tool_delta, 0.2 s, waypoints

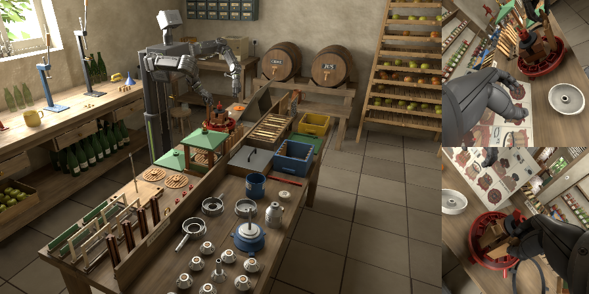R -100 731 1969, 1 100 1, 98 -1 -19, 11, tips 12 28 104, 19 51 105, 5 51 105, -9 36 47, -18 35 43. L 91 728 2155, 0 100 0, -3 0 100, 47, tips 12 -9 105, 20 -68 105, 5 -69 106, -8 -34 56, -18 -33 50. Base. Camera 907, -1 47 88, 100 2 0

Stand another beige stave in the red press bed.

R499499511500500500489t501519493i499489496m500491496r500500500l501499501 L500500500500500500501t500500500i500500500r500500500l500500500 B500500500
